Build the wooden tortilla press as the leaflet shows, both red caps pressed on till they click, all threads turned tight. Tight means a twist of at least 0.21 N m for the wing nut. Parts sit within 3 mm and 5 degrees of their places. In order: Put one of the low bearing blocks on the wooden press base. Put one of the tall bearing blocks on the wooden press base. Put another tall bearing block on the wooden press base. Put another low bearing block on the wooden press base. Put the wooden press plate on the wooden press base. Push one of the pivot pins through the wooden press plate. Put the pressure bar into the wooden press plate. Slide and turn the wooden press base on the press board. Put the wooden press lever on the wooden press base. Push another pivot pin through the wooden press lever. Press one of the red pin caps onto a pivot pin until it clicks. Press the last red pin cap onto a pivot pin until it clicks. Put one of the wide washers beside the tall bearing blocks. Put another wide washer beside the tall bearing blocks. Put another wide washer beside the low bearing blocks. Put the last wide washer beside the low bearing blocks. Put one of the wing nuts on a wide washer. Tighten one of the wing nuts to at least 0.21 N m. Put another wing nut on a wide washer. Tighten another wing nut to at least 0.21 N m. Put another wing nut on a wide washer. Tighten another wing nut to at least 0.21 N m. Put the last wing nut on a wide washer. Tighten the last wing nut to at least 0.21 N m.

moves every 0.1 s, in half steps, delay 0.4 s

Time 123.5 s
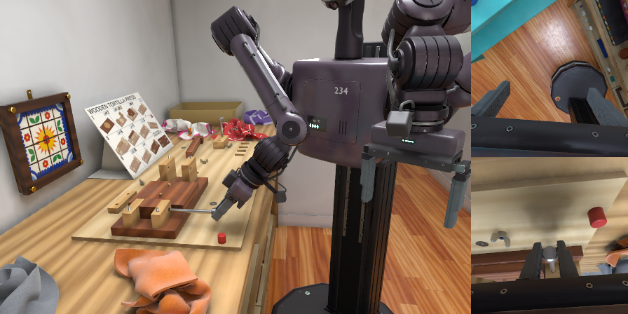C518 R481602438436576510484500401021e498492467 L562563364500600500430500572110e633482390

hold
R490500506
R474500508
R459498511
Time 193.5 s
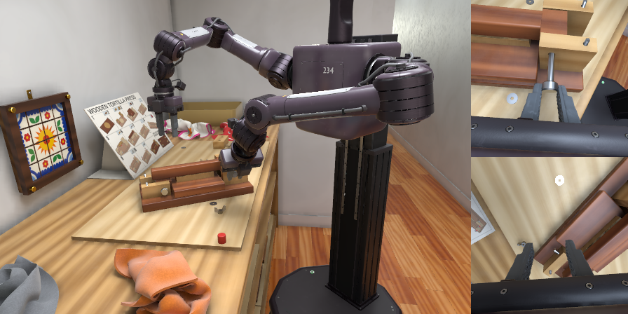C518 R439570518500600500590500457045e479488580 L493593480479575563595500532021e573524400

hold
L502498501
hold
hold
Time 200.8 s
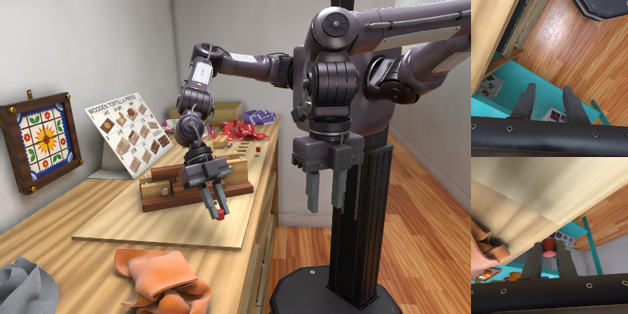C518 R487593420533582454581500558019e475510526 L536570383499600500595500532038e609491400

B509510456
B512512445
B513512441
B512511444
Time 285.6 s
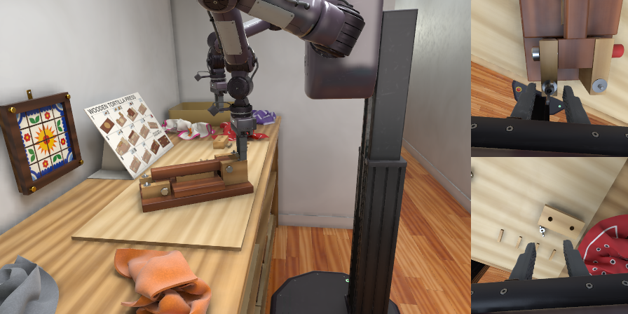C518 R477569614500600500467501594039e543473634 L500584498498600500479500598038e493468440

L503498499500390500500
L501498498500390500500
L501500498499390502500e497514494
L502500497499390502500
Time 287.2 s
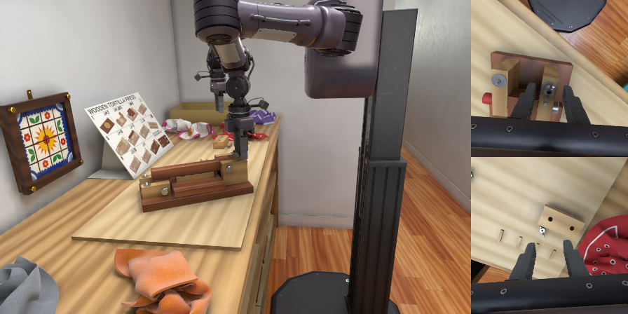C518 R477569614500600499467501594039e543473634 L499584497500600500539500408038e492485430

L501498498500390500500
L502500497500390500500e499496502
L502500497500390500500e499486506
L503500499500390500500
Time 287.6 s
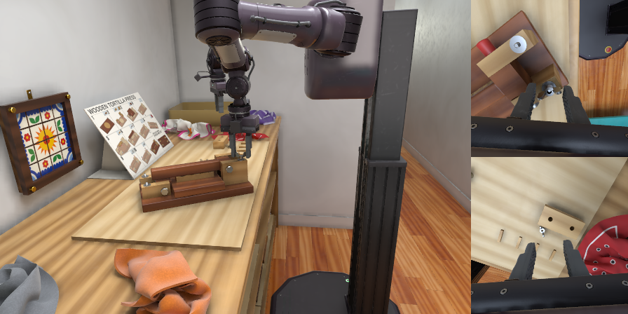C518 R477570614500600500467500594039e543473634 L499584498500600500597500477038e492486430

L503500499500390500500e499512497
L501498498500398500462
L501498498500438500500
L502500497500478500500
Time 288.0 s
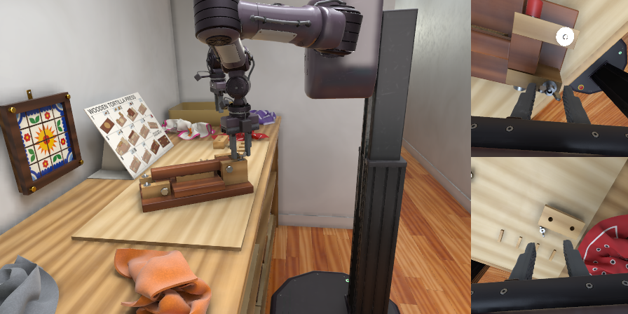C518 R477569614500600500467500594039e543473634 L499584497500600500582500557038e492486430

hold
hold
hold
hold
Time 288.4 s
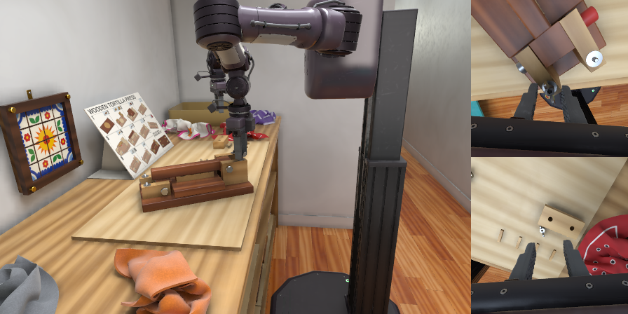C518 R477569614500600500467500594039e543473634 L499584497500600500537500593025e492488430

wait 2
L501498498500546500500
L501498498500594500500e499486506
L501498498500610500500
L503498499500610500500e499482506
L503500499500610500500
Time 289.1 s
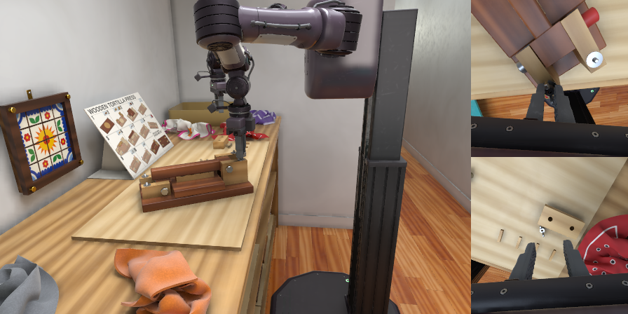C518 R477569614500600500467501594039e543473634 L499584497500600500536500593012e492489429

L503500499500610500500e499482506
L503498499500610500500
L503498499500610500500
L503498499500610500500e499482509
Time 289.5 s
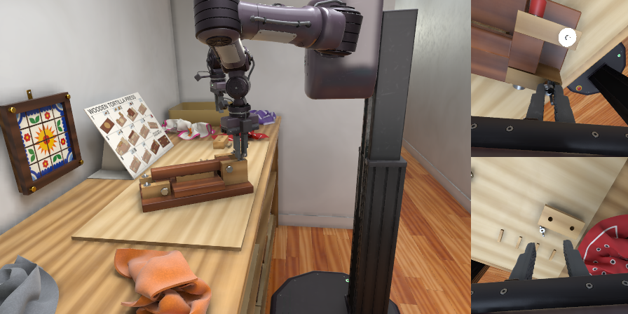C518 R477569614500600500467500594039e543473634 L499584497500600500590500543012e492485431

L503500499500610500500
L503500499500610500500e500480512
L503500499500610500500
L504500498500610500500
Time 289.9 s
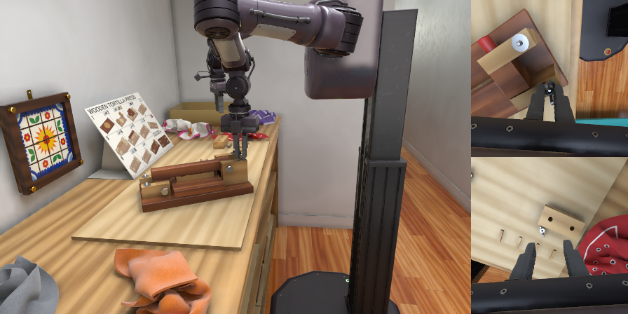C518 R477569614500600500467500594039e543473634 L499584497500600500592500462012e492482432

L504498498500610500500e501480510
L504498498500610500500
L504500498500610500500
L504500498500610500500e502478513
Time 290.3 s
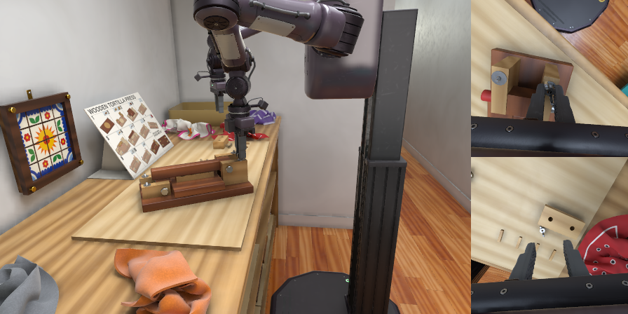C518 R477570614500600500467500594039e543473634 L499584497500600500534500406012e492478434

L504500498500612500500
L504500498500610500500
L504500498500610500500
L504500498500610500500e500496504
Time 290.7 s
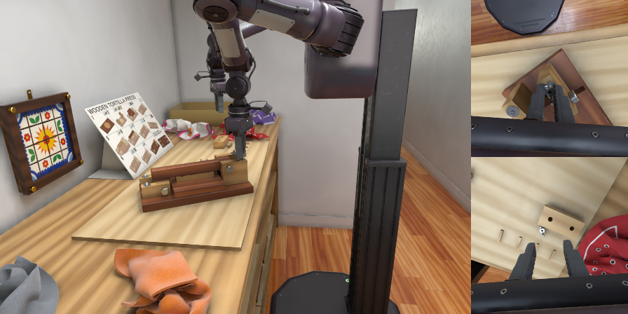C518 R477570614500600500467501594039e543473634 L499584498500600500453500412012e492474436

L504500498500610500500
L504500498500610500500e500498504
L504500498500610500500e498508496
L502500497500610500500
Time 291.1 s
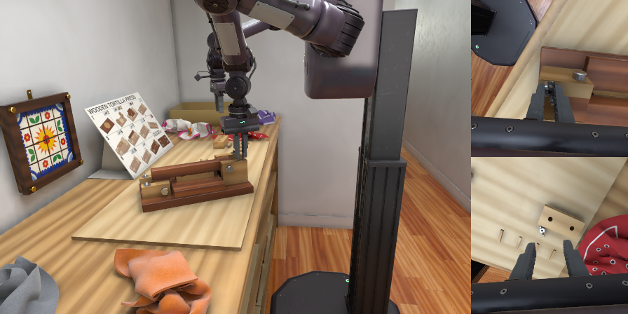C518 R477570614500600500467501594039e543473634 L499584498500600500403500476012e493469439

L502500497500610500500
L502500497500610500500
L501500498500602500526
L501500498500564500500
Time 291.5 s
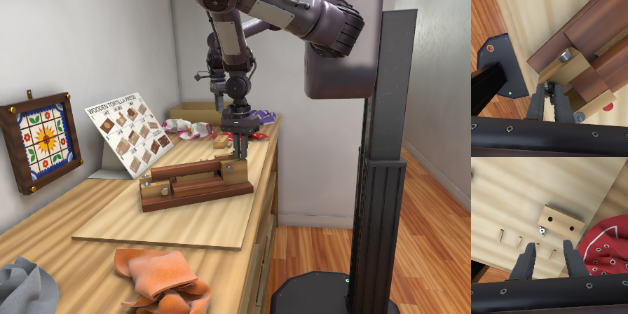C518 R477570614500600500467501594039e543473634 L499584498500600500417500556012e493469439

hold
L503498499500504500500
hold
hold
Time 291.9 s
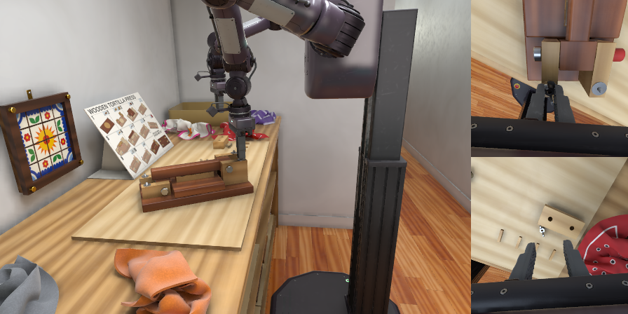C518 R477569614500600500467501594039e543473634 L499584497500600500483500599012e493466441

L502500497500492500500
L502500497500452500500
L501500498502412501500e497516489
L501498498502394501500
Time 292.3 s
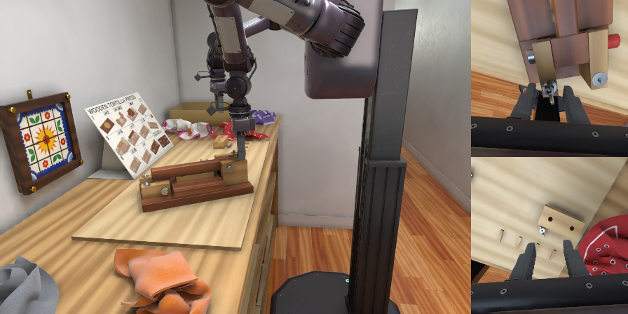C518 R477569614500600500467501594039e543473634 L499584498500600500494500600038e493465442

L501498498500390500500
L501500498500390500500
L501500498500390500500
L502500497500390500500e498516492
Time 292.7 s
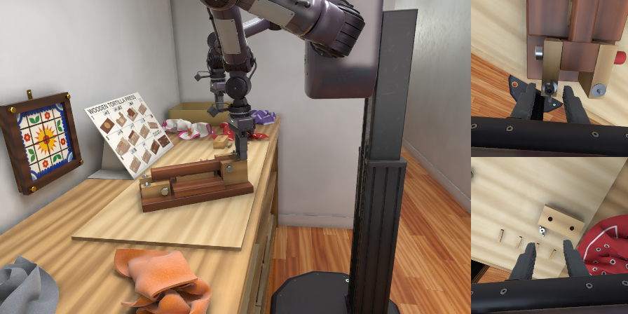C518 R477569614500600500467501594039e543473634 L499584498500600500460500592038e493467440

L502500497500390500500
L503498499500390500500
L503498499500390500500
L501500498500390500500
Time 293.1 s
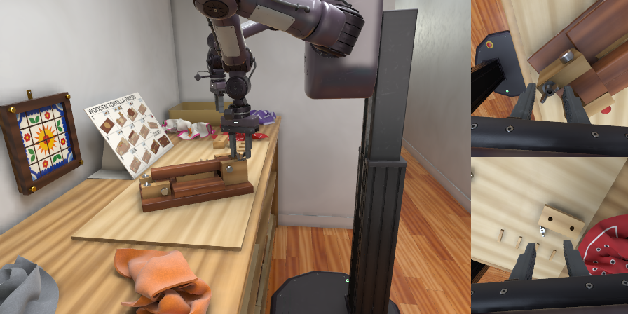C518 R477569614500600500467501594039e543473634 L499584498500600500405500532038e492473436

L502500497500390500500e499518495
L502500497500390500500
L503498499499390502500
L503498499500390500500
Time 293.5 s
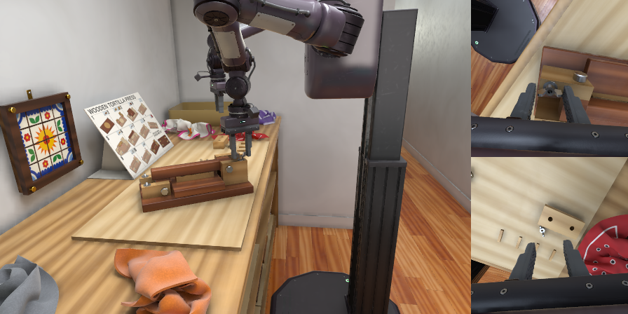C518 R477569614500600500467501594039e543473634 L499584498500600500413500451038e492477434

L501500498500392500500e500514493
L502500497500390500500
L501498498500390500500
L503500499500390500500e499516497
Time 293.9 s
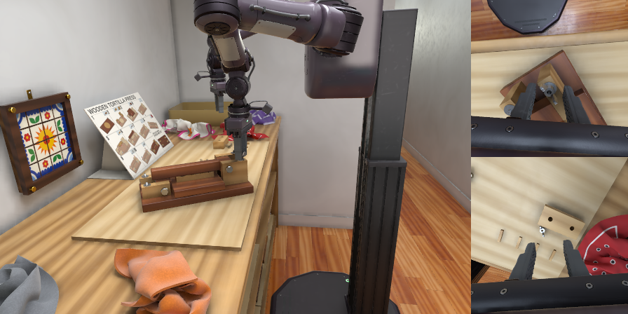C518 R477569614500600500467500594039e543473634 L499584497500600500478500402038e491481432

L501500498500390500500
L501498498500390500500
L502500497500390500500e500510500
L503500499500390500500e498488508
